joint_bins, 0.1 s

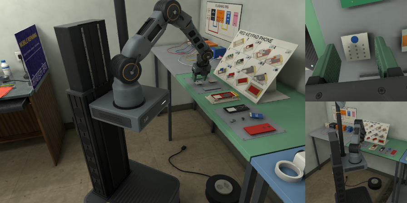R joints -62 41 98 30 39 -94, 247 470 41, -23 24 -94, 74 68 0, 53. Torso joints 523. Base. Camera 617 -696 540, -46 75 -48, 87 50 -6

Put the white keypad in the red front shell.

127 129 127 128 127 129 145 128 128 128 128
